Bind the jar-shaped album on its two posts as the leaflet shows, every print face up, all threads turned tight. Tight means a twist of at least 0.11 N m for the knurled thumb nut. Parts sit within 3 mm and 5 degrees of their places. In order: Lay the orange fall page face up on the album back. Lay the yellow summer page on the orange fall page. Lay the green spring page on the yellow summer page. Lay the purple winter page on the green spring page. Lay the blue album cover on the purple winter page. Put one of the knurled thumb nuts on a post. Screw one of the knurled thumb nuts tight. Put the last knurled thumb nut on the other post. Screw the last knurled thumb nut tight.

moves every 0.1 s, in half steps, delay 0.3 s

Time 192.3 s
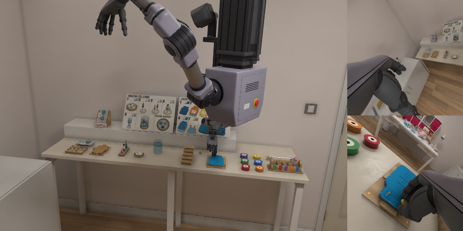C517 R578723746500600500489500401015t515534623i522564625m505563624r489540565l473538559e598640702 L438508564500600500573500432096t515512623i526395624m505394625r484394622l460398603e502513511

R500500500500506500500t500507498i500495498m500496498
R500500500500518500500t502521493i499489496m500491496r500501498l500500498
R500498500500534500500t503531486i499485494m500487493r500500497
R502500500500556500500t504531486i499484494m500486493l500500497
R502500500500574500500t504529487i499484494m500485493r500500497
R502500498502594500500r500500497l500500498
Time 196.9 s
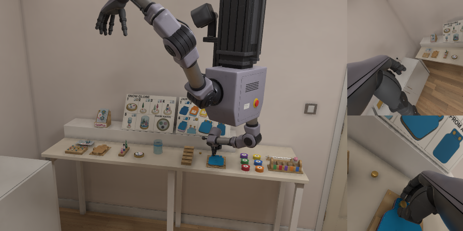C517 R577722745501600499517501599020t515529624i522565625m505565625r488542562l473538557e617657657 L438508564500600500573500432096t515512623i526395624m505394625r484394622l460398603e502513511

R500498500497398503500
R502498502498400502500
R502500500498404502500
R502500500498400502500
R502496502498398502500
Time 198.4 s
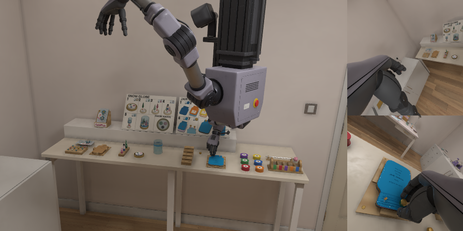C517 R578723746499600501460500408022t515528625i522565625m505565625r489541566l473538559e610643700 L438508564500600500573500432096t515512623i526395624m505394625r484394622l460398603e502513511

Rt500497500
R500500498t499495502i500501501m500501501r500500501l500500501
Rt499498500
Rt500501500i500498500m500498500
R500500500500502498500t500505500i500495500m500495500
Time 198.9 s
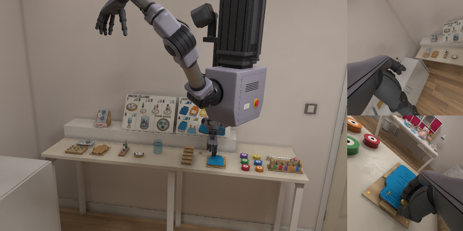C517 R578723746500600500489500401017t515531624i522563625m505563625r489540566l473537559e597640702 L438508564500600500573500432096t515512623i526395624m505394625r484394622l460398603e502513511

R500500500500506498500t501506499i500497499m500498499
R500500500500518500500t501516495i499493497m500493496r500500498l500500498
R502498500500536500500t502520492i499491496m500491495r500500497
R502500498500556500500t502522491i499489496m500490495l500500497
R502500498500574500500t504527488i499486495m500487494r500500497
R500500498500592502500t504528487i499485494m500486493r500500497l500500498
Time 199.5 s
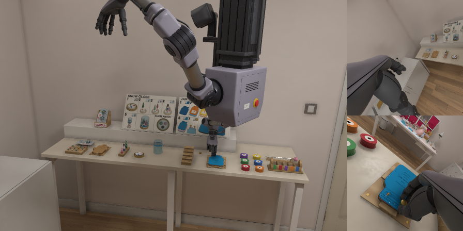C517 R578723746501600500483500402011t515534624i522560625m505561625r489540565l473538559e599641702 L438508564500600500573500432096t515512623i526395624m505394625r484394622l460398603e502513511

R500500500502604502500t505529486i499484494m500485493l500500498
R500500500502606502500t505528487i499485494r500500497l500500498
R498498500502608502500t506526488m500486494l500501498
R498498500502608502500t506524489i499487495m500488495r500501497l500501498
R500500500502608500500t505523490i499488495m500489495l500501498
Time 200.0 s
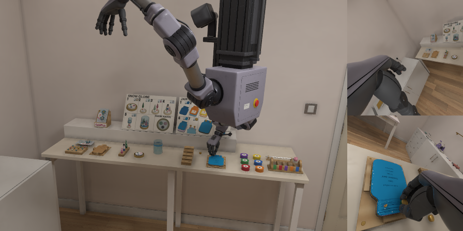C517 R578723745502600500421501438008t513537623i522559624m505560624r489540561l473538555e623644695 L438508564500600500573500432096t515512623i526395624m505394625r484394622l460398603e502513511

R500500502504604501500t504521492i499489496m500490496r500501498l500501498
R498498502504598501500t503519492i499489496m500491496r500501499
R498498502504594501500t503518493i499490497r500501499l500501499
R497498503504596501500t503518493m500492496r500501499
R497498503504598499500t503517494m500492497
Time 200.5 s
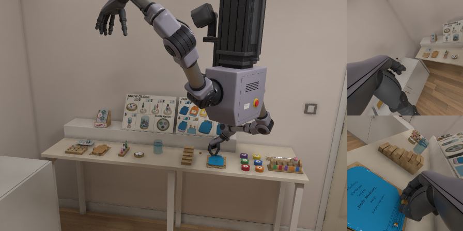C517 R578724745502600499405502532008t515536623i522559625m505559624r488541557l473539552e642645677 L438508564500600500573500432096t515512623i526395624m505394625r484394622l460398603e502513511

R497498503504606499500m500493497
R497500503504608499500
R499500504502610498500i499491497
R499498504503610497500t502517494i499492497m500494498
R499498504503608497500
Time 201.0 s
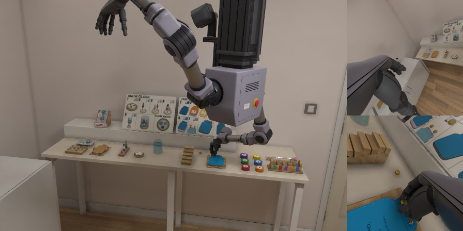C517 R577723745500600499467501594009t515535624i522559625m505559624r488543556l472540551e632654659 L438508564500600500573500432096t515512623i526395624m505394625r484394622l460398603e502513511

R499498504501608496500
R501498504500608498500t503516494i499493497m500495497
R501498504500610498500
R502498502498608498500i500494498
R502498502498602498500t504518493i499492497m500493497
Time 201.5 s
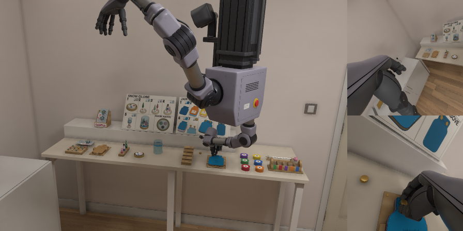C517 R577724745499600500562501578009t514535624i521558625m505559625r488543556l472540551e609658660 L438508564500600500573500432096t515512623i526395624m505394625r484394622l460398603e502513511

R502498502499594496500t504523490i499489496m500490496
R502498502498580498500
R502498500498560498500t504522491
R502496500498536500500t502510497i500495498m500495498
R502496500498514500500t501500500i500499500m500500499
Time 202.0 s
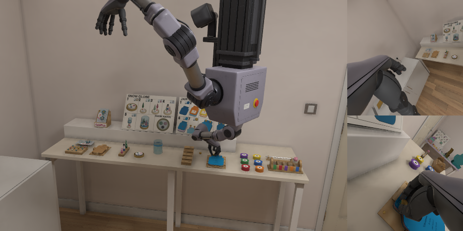C517 R577724746500600501600500494008t514536623i521559624m505559624r488543556l472540551e590652679 L438508564500600500573500432096t515512623i526395624m505394625r484394622l460398603e502513511

R502498500500492500500t500499500i500501500m500501500
R500498500500478500500
R500498500500458500500t501500500i500501500m500501500
R498498500500436500500t501499500i500502500m500501500
R498498498500416500500t500498500i500503500m500503500
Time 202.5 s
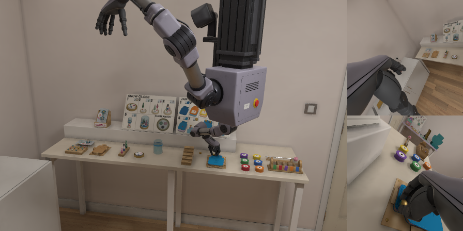C517 R577723746500600500595500467012t514534624i522560625m505561625r488543556l472540551e587649685 L438508564500600500573500432096t515512623i526395624m505394625r484394622l460398603e502513511

R500498500500402500500m500502500
R500500498500394500500i500501500
R500500498500390500500t500498500i500501500r500499504l500499503
R500500498500392500500i500501500r500498506l500498505
R500500498502392500500t501498500i500502500m500501500r500498506l501498505
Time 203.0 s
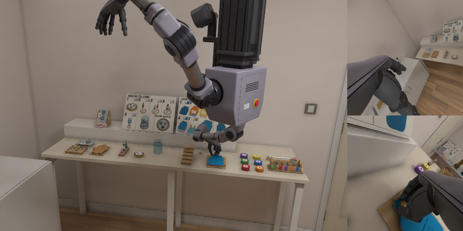C517 R577723746500600500596500530017t514532624i522563625m505564625r488543556l472540551e596655671 L438508564500600500573500432096t515512623i526395624m505394625r484394622l460398603e502513511

R500500498502390502500r500499505l500499504
R500500498500392502500t500499500r500499504l500500503
R500500500500392502500r500500503l500500503
R500500498499394504500r500500502
R502498500499394504500
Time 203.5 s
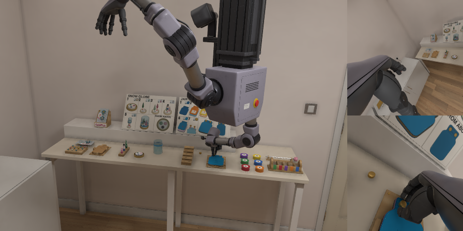C517 R577723745502600499526500597020t515529624i522565625m505565625r489540562l473538557e618657657 L438508564500600500573500432096t515512623i526395624m505394625r484394622l460398603e502513511

R504498501500396502500r500500501
R502498500500400502500
R502500500498400502500
R502498502496400501500
R500496502495396503500
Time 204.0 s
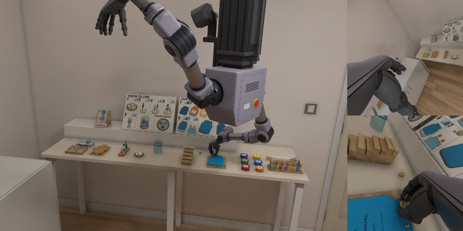C517 R577723745502600500434501575021t515529624i522565625m505565625r489540566l473538560e639650665 L438508564500600500573500432096t515512623i526395624m505394625r484394622l460398603e502513511

R500496502495392503500
R500496502497392503500
R498496502498392502500
R498498502496392499500
R498498502496394499500
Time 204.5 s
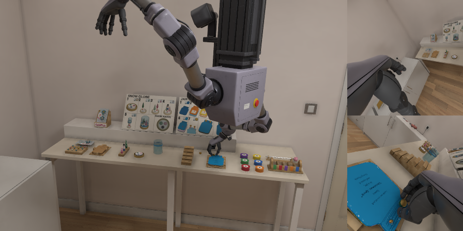C517 R578723745502600501401502490021t515529624i522565625m505565625r489540566l473538560e639643686 L438508564500600500573500432096t515512623i526395624m505394625r484394622l460398603e502513511

R498500502496402499500
R498500500497416497500t500501500i500499500m500498500
R496500499497432497500t501503500m500499500
R498500500498452498500t500499500i500501500m500501500
R500500498498474498500t500499500m500501500
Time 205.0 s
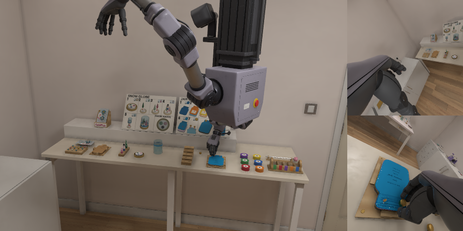C517 R578723746500600501452501412021t515529624i522565625m505565625r489540566l473538560e611643700 L438508564500600500573500432096t515512623i526395624m505394625r484394622l460398603e502513511

R500500498t501508498i500496499m500495499r500500499l500500499
Rt502518495i499491498m500490497r500500497l500500497
Rt503525490i499487496m500488495
Rt501515495i500494498m500493497r500500497
Rt500506499i500498500m500496499r500500497l500500498
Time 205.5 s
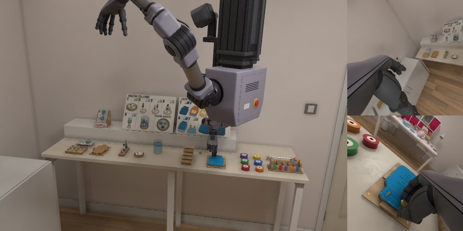C517 R578723746500600500488500401019t515531624i522565625m505564625r489540566l473538559e597640702 L438508564500600500573500432096t515512623i526395624m505394625r484394622l460398603e502513511

R500500500500498500500t500505499l500500498
R500500500500500500500t500506498r500500497l500500498
R500500500500506500500t500509497i500496499m500494498r500501497l500500498
R500500500500518500500i500495499l500501498
R498500500500536500500r500501497l500501498
